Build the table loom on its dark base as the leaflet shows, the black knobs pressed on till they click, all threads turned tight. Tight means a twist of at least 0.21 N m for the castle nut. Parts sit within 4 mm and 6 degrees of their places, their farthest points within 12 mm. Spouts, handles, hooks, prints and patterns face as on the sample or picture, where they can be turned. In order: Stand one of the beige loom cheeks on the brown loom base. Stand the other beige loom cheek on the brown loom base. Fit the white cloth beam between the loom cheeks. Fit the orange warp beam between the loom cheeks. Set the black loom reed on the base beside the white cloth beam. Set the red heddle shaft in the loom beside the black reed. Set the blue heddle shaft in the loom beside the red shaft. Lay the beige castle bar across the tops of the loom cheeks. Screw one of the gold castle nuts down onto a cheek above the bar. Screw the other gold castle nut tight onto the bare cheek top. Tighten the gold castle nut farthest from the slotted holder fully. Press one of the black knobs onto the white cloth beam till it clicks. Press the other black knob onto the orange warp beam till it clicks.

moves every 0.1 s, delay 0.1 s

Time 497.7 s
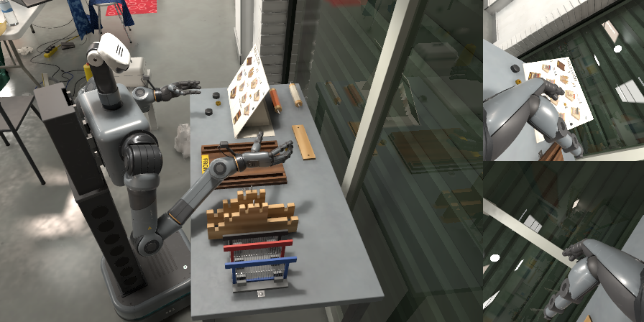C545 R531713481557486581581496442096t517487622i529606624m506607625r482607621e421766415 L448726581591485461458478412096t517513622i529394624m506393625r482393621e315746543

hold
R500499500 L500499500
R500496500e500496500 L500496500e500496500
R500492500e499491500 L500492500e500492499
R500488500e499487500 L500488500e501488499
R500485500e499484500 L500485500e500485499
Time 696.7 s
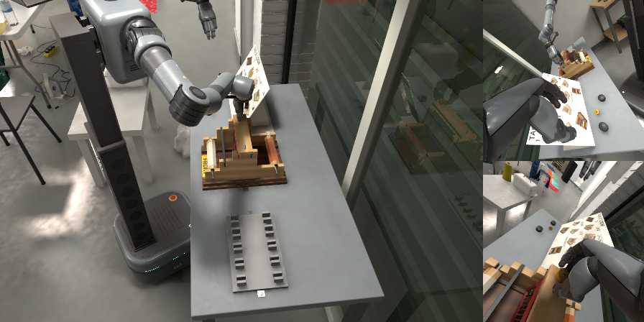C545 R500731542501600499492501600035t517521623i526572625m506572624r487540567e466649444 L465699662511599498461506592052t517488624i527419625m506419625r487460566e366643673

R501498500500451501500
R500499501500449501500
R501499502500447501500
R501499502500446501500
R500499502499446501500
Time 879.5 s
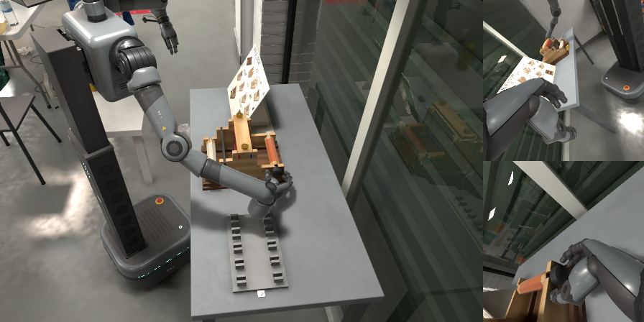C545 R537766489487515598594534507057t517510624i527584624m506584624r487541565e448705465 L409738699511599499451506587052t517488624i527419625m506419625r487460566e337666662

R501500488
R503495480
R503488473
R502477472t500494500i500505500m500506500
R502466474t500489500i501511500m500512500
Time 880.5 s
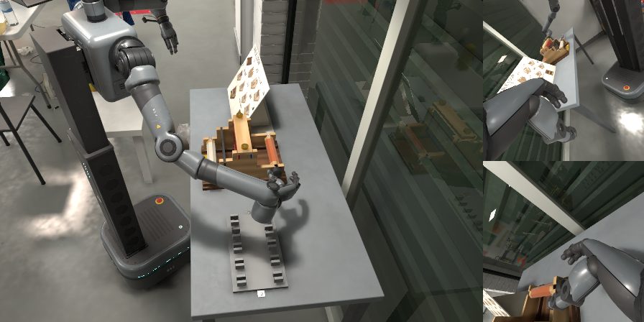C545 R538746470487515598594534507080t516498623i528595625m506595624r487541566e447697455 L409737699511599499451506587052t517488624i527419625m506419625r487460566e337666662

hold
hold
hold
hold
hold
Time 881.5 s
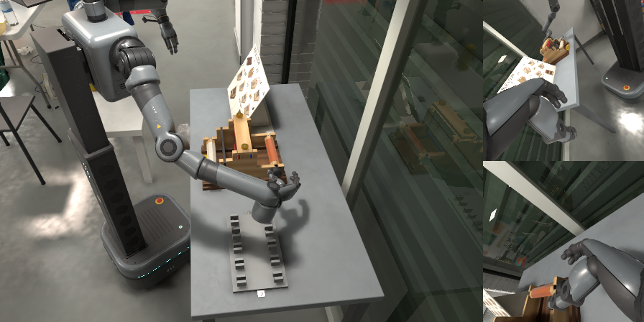C545 R539746470487515598594534507080t516498623i528595625m506595624r487541566e447697455 L409737699511599499451506587052t517488624i527419625m506419625r487460566e337666662

hold
hold
hold
hold
hold
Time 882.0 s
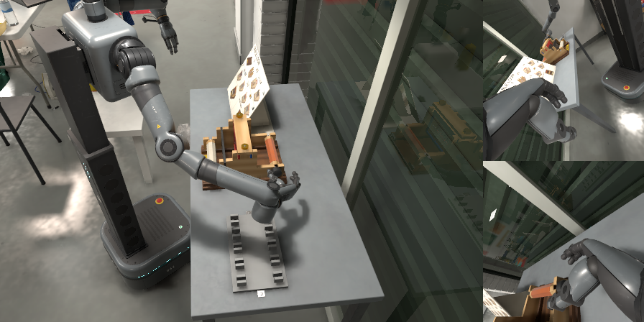C545 R539746470487515598594534507080t516498623i528595625m506595624r487541566e447697455 L409737699511599499451506587052t517488624i527419625m506419625r487460566e337666662

done
